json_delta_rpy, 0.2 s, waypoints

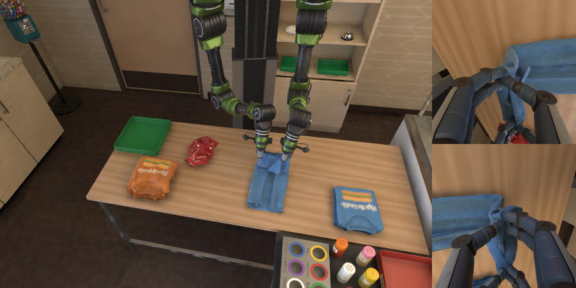R 426 8 143, -23 4 -97, -96 16 23, 0, tips 0 -4 140, 12 7 144, -12 8 144. L 453 127 144, -23 4 -97, 83 -51 -22, 0, tips 0 5 141, 12 -7 144, -12 -7 144. Base. Camera 1344 -116 1190, -68 -6 -73, -3 100 -6

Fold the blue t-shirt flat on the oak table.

{"right": {"position": {"x": 25.3, "y": -5.7, "z": -1.9}, "rotation": {"roll": 0.6, "pitch": 3.2, "yaw": 0.0}, "thumb": {"thumb_x": 0.0, "thumb_y": 18.6, "thumb_z": -11.2}, "index": {"index_x": 0.0, "index_y": -16.7, "index_z": -8.4}, "middle": {"middle_x": 0.0, "middle_y": -17.4, "middle_z": -8.6}}, "left": {"position": {"x": 25.4, "y": -5.8, "z": -1.5}, "rotation": {"roll": 0.6, "pitch": 3.5, "yaw": 0.0}, "thumb": {"thumb_x": 0.0, "thumb_y": -19.7, "thumb_z": -11.4}, "index": {"index_x": 0.0, "index_y": 18.0, "index_z": -9.3}, "middle": {"middle_x": 0.0, "middle_y": 16.8, "middle_z": -8.6}}, "base": {"forward": 0.1, "left": -0.4, "turn_left": 0.0}}
